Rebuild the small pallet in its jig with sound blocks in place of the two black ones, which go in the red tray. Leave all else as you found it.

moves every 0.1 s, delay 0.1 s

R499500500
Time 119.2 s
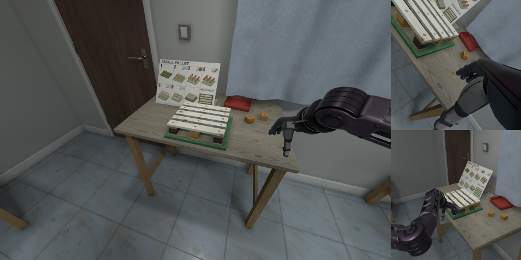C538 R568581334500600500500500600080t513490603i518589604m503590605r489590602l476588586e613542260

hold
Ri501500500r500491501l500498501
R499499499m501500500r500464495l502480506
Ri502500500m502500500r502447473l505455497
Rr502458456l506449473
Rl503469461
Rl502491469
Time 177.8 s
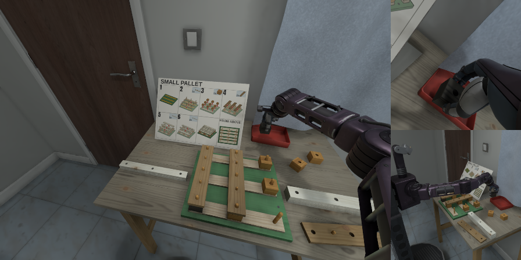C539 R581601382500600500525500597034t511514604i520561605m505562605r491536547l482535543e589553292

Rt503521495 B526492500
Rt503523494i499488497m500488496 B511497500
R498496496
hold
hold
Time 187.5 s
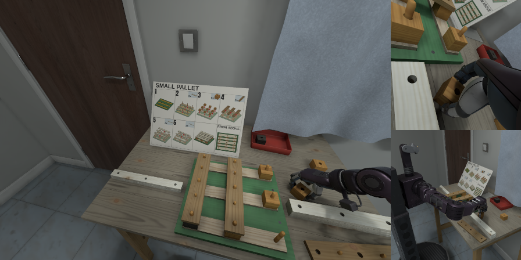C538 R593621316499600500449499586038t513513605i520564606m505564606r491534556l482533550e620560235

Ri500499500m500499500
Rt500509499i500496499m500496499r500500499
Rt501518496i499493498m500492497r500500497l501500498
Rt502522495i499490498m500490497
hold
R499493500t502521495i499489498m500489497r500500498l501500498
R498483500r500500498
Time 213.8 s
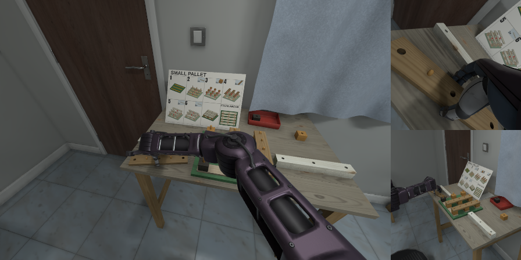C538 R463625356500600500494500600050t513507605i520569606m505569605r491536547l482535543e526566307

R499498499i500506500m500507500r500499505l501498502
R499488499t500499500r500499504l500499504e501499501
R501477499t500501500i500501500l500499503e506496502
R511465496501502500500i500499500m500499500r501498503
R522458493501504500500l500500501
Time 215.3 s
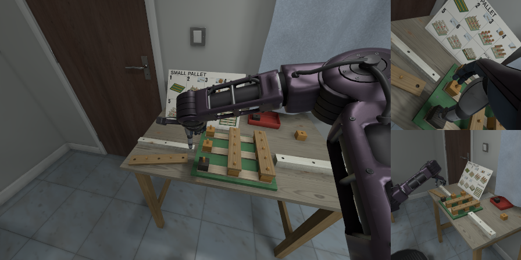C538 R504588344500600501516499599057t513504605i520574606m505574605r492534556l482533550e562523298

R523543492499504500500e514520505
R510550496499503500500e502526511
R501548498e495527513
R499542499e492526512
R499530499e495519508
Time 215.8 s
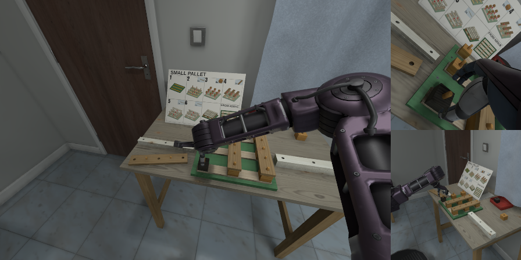C538 R511610342500600500520501598057t513504605i520574606m505574605r492534556l482533550e564534302

R500519499
R499508499501500500500
hold
hold
hold
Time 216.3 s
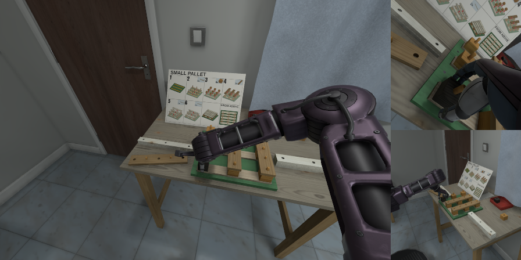C538 R511615342500600500520500598057t513504605i520574606m505574605r492534556l482533550e563537303

Rt500504500i500496500m500495500
hold
Rt500504500i500496500m500495500
Rt500504500i500495500m500495500
Rm500495500
Rt500504500i500495500m500495500
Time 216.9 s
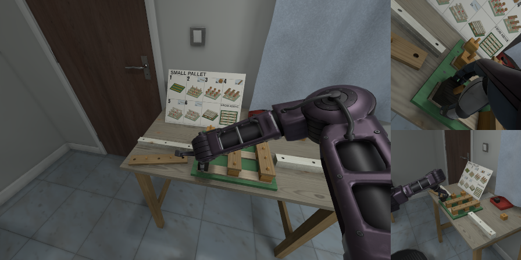C538 R511615342500600500520500598044t513510605i520567606m505566605r492534556l482533550e563537303

Rt500504500i500495500m500495500
Rt500504500i500494500m500498500
Rt499504500i500499500m500501500
Rt500503499i500498499m500497499
Rt501511498i499494499m500493498r500500498l500500499
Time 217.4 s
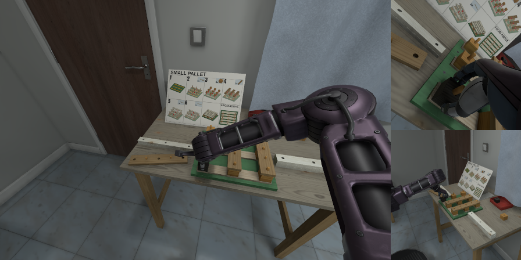C538 R511615342500600500520500598038t513514605i520564606m505564605r492534556l482533550e563537303

Rt502518496i499489498m500489497l500500498
R499496499t502520496i499488498m500489497r500500497
R499492499t501521495i499488497m500488496l501500498
R499482499r500500498l501500498
R499470499i499488498m500489497r500500498
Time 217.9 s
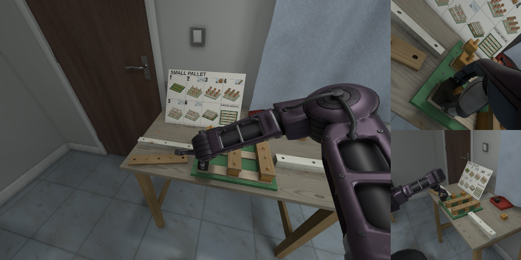C538 R511612342500600500520500598035t513515604i520562605m505562605r492534552l483533547e564536302

R499457499t502521495i499489498r500500498l500500498e505474489
R500450499e505470486
R507457508m499489497r500500498l500500498e509477487
R520472523e515492490
R532488536500501500500e518505495
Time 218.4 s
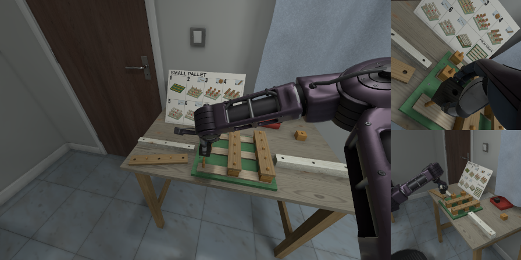C538 R514592346500600500520500598035t513515604i520562605m505562605r492534549l482533544e569525297

R536497540500502500500r500501498l500501499e516510498
R536501541500502500500e513512500
R536502540e509513502
R536503540501502500500
R536505539
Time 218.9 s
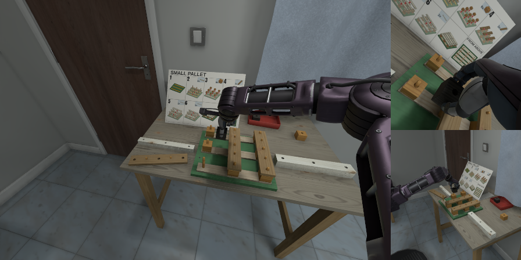C538 R532592366499600499523501597035t513515604i520562605m505562605r492535548l482534543e575531297

R532508536501502500500r499501499l500501499
R527510530
R517508519
R508504509
R501501502
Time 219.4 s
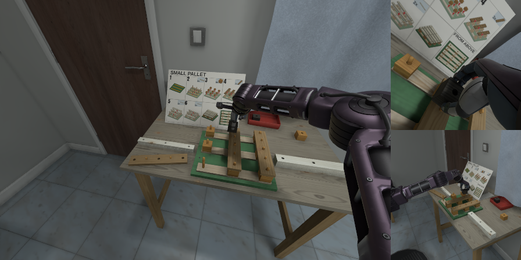C538 R544596379499600500525500597035t513515604i520562605m505562605r491535547l482535543e574539299

hold
hold
B502497500
B508489500
B516478500
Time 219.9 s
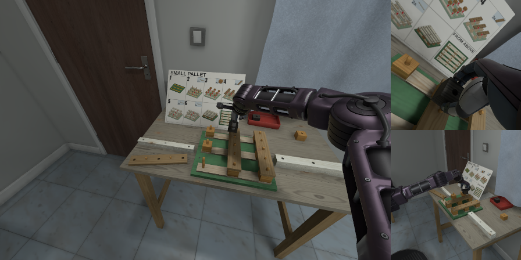C538 R545596380500600500525500597035t513515604i520562605m505562605r491535547l482535542e575539300

B524466500
B531457500
B535451500
B537449499
B537449500
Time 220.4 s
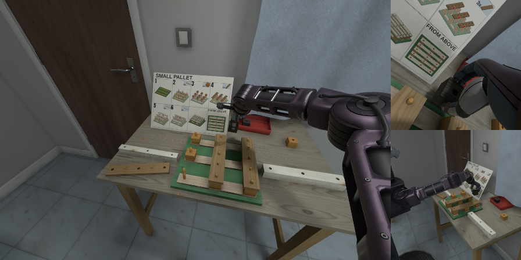C538 R544596379499600500525500597035t513515604i520562605m505562605r491535547l482535542e574539300

B534453500
B528460500
B521470500
B513482500
hold
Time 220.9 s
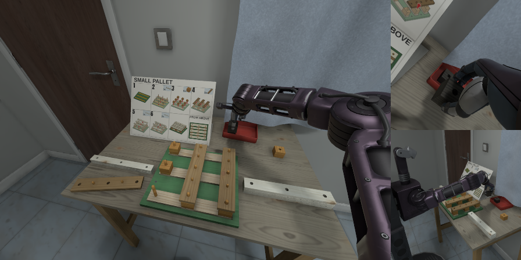C538 R543596379499600500525500597035t513515604i520562605m505562605r491535547l482535542e573538299

B501499500
B500499500
B502498500
B502497500
B503496500
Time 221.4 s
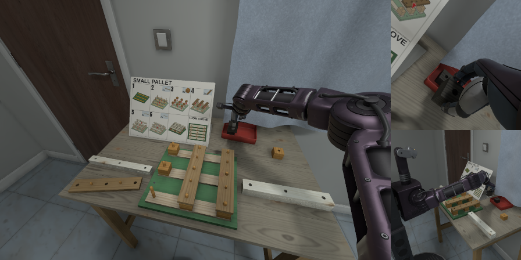C538 R544596379499600500525500597035t513515604i520562605m505562605r491535547l482535542e574539300

B503495500
B504494500
B505494500
B505493500
B505493500
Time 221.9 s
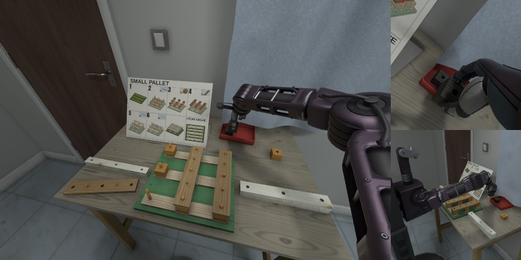C538 R544596379499600500525500597035t513515604i520562605m505562605r491535547l482535542e574539299

B506492500
B506492500
B506491500
B506491500
B507491500
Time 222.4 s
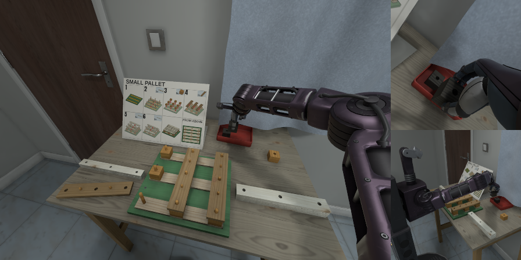C538 R544596379499600500525500597035t513515604i520562605m505562605r491535547l482535542e574539300

B507491500
B507491500
B506491500
B506491500
B506491500
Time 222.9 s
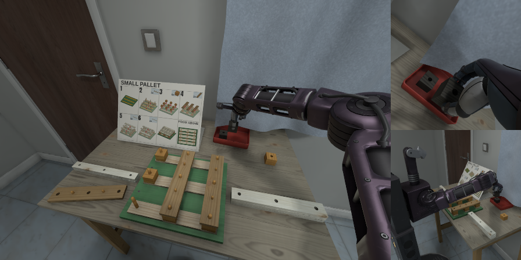C538 R544596379499600500525500597035t513515604i520562605m505562605r491535547l482535542e574539299

Rt503521495r500501500 B506492500
B506492500
B505493500
B505493500
B504494500
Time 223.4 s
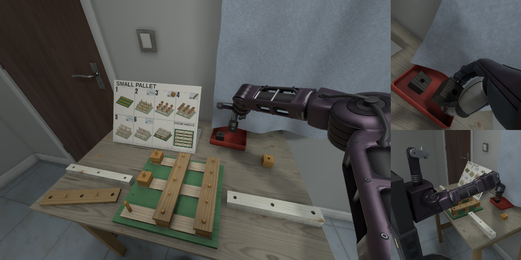C538 R544596379499600500525500597035t515514604i520562605m505561605r491536547l482535542e574539299

B504495500
B503496500
B503496500
Rt500522495m500490497 B502497500
B502498500
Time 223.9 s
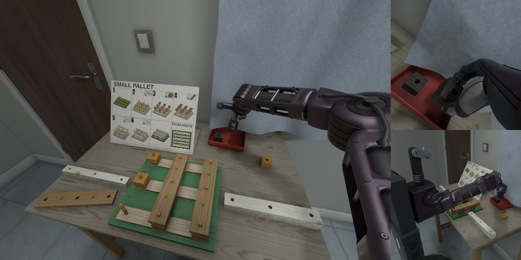C538 R544596379499600500525500597035t514514604i520562605m505561605r491536547l482535542e574539299

hold
hold
B500499500
B501498500
hold
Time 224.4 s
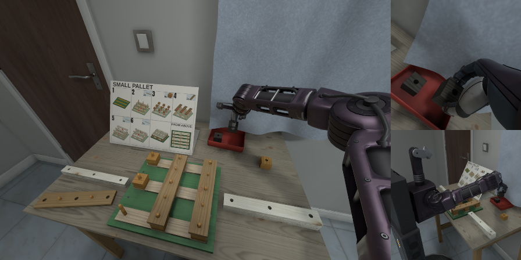C538 R544596379499600500525500597035t513514604i520562605m505562605r491536547l482535542e574539300

B502497499
B502497499
B503496500
B503496500
B503495500
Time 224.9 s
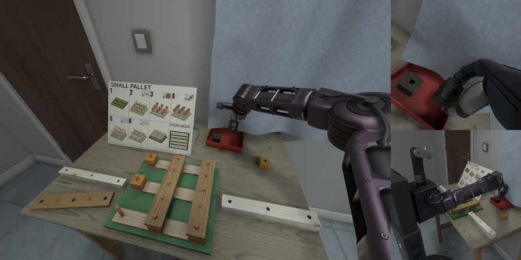C538 R544596379499600500525500597035t513514604i520562605m505562605r491536547l482535542e574539300

B503496500
B503496500
B503496500
Rt501523494i499487497m500488496 B503496500
hold
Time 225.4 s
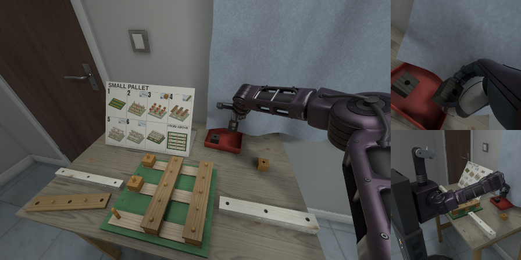C538 R544596379499600500525500597034t513514604i520562605m505561605r491536547l482535542e574539300

B502498500
B501498500
hold
hold
hold
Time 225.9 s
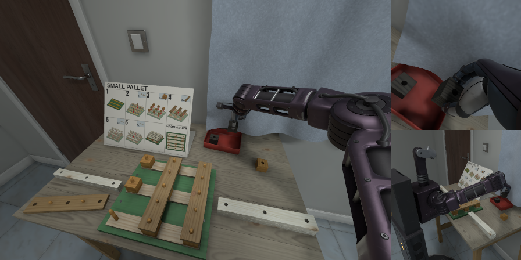C538 R544596379499600500525500597034t513514604i521562605m506561605r491536547l482535542e574539299

hold
hold
hold
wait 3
R499509499
R499521499
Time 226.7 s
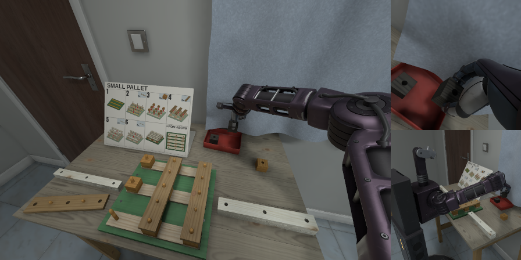C538 R544597379499600500525500597034t513514604i521562605m506561605r491536547l482535542e574539300

R498537500
R498545500
R499543499e495520506
R499533499e495516505
R499521499
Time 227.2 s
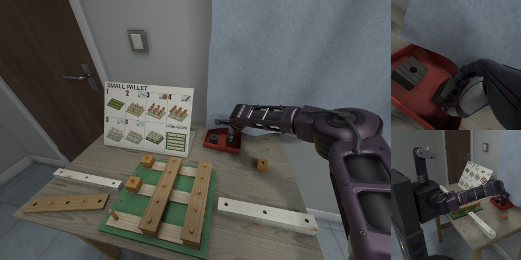C538 R544616380499600500525500597034t513514604i521561605m506561605r491536547l482535542e572549302

R499514499
hold
hold
R499500499
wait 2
Rt501521495i498490498m499490497l500500501
R499499499t500510499i499498500m499498499r500500501l500500502
Rt500497500i499507500m499507500r500499504l501498505
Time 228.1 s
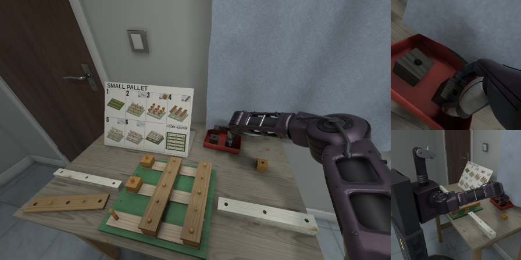C538 R544620380499600500525500597035t513514604i520562605m505562605r491536547l482535543e572551303

Rt500493500i500509500m500510500r500498505l501498506
Rt500492500i500509500m500509500l500499503
R499497499i500505500m500505500r500500502l500500501
R499486499t500498500i500501500m500501500r500500502l500500501
R502473496
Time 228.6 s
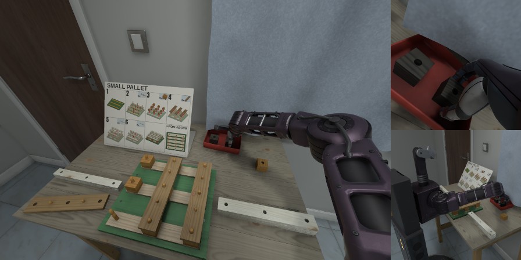C538 R544618379499600500525500597053t513507605i520572606m505572605r492535553l482533548e573550302

R513468482r500500502
R525472467500501500500l500500501
R534482456r500500501
R537491452
R537500451499501499500r500499501
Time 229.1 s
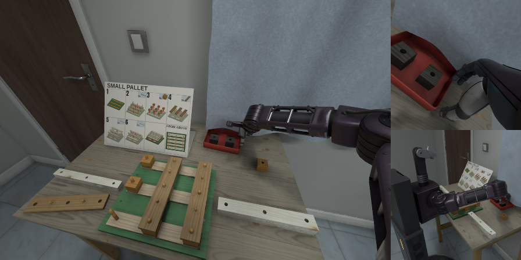C538 R556607364499600501525499597052t513507604i520572606m505572605r492534555l482533550e591542290

R536506452
R531514458499501500500e537519463
R523517469e527522471
R513513482
R504505493
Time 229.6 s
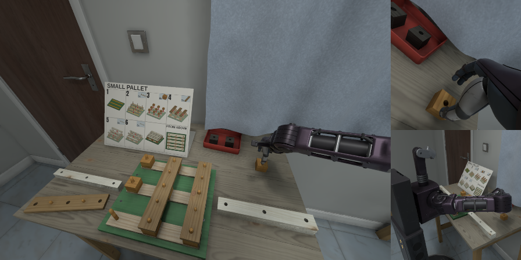C538 R570613347499600501526500596052t513507604i520572606m505572605r492534556l482533550e606548275

hold
hold
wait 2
R499500499
R500502498500500499500
R500505497
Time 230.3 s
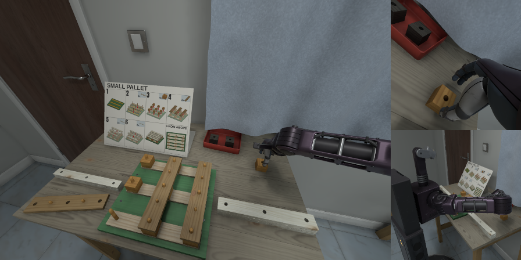C538 R570613347499600500526500596052t513507604i520572606m505572605r492534556l482533550e606549274

R500511497
R499517498
R499519499
R499517499
R500511499
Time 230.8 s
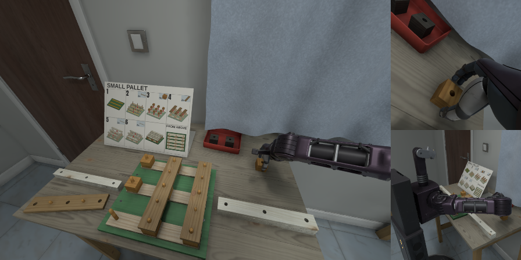C538 R570620346500600500526500596052t513507604i520572606m505572605r492534556l482533550e606552275

hold
R499500500
hold
hold
Rt500505500i500496500m500495500
hold
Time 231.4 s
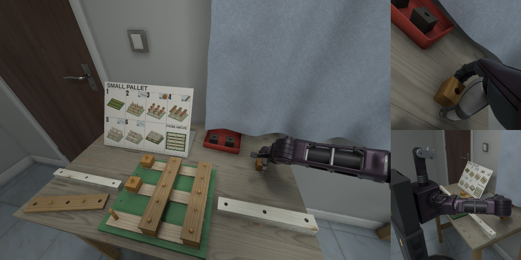C538 R570622346500600500526500596050t513508605i520571606m505571605r492534556l482533550e606553276

Rt500505500i500495500m500495500
Rt500504500i500495500m500495500
Rt500504500i500495500m500495500
Rt500504500i500494500m500495500
Rt500499500i500494500m500499500
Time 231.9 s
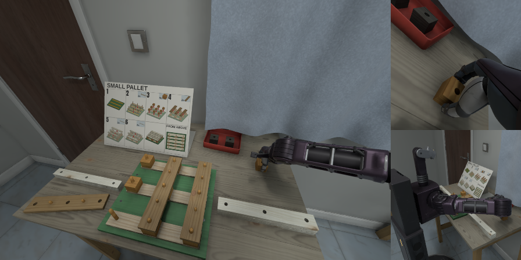C538 R570622346500600500526500596038t513513605i520563606m505563605r492534556l482533550e606553276

Rt500504499i500498499m500498499
Rt501514498i499495499m500495498r500500498l501500499
Rt502522495i499493498m500491497l501500498
R498494499t502522495i499491498m500491497r500500497
R496483498t502522495i499489498m500489497l500500498
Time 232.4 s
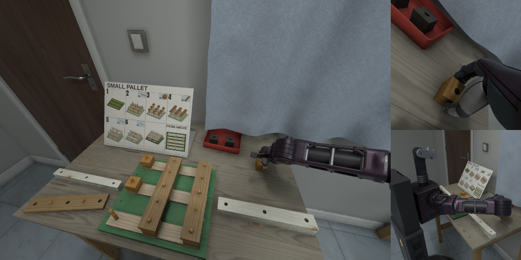C538 R570622346500600500526500596035t513515604i520563605m505563605r492533553l482533548e606552276

R486472496500499500500t501521495i499488498r500500498l500500498
R472465493500498500500r500500498e495483504
R460464490r500500498l501500498e490480510
R453465488500498500500e484478515
R451468487500497500500r500500498l500500498
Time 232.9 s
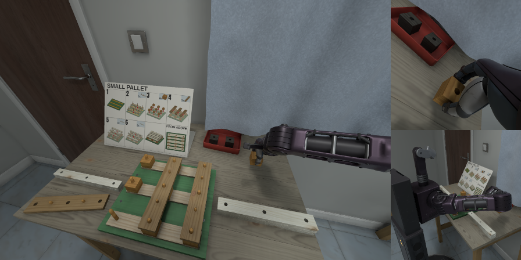C538 R556606342500600500524500597035t512515604i520562605m506562605r492533551l483533545e603545278

R450470487500497500500
R453478488499498500500e474474519
R458487490499498500500t502522495r500501499l500501499e471473518
R471494493e478480512
R486498496e489491505
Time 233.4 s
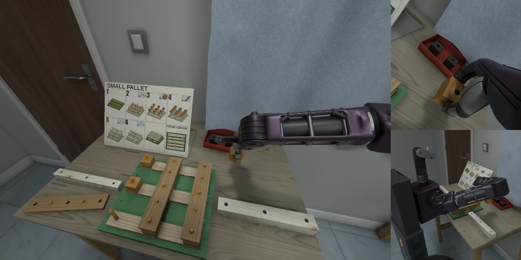C538 R536597337500600500520500598035t512515604i520562605m506562605r492534549l482534544e591533287

hold
Rt503522495r500501499l500501499
R499499499
hold
B498504500
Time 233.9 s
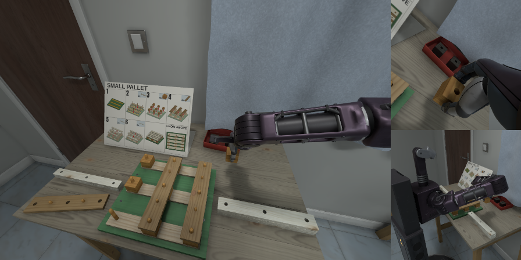C538 R534596337500600500520500598035t513515604i520562605m506562605r492535548l482535543e590532287

Rr499501499 B494512500
B489522500
B485532500
B481540500
B478547499
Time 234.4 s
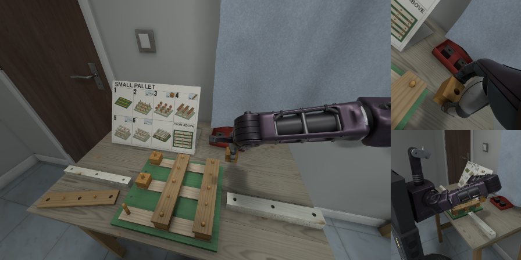C538 R534596336500600500520500598035t513515604i520562605m506562605r491536547l482535543e589532287

B475552499
B473558499
B471561500
B470563500
B469565500
